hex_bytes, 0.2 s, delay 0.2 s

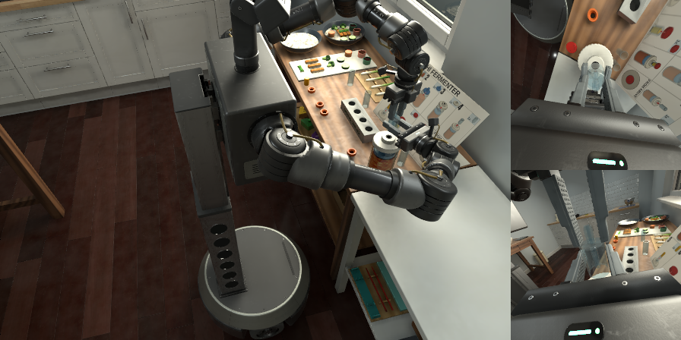R 427 856 973, -55 0 83, 83 0 55, 36. L 432 816 966, 0 100 0, 88 0 47, 27. Base. Camera 1099, -4 74 67, 100 5 0

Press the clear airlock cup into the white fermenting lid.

800800800800800800D2080B80270F800800800BE0800800800
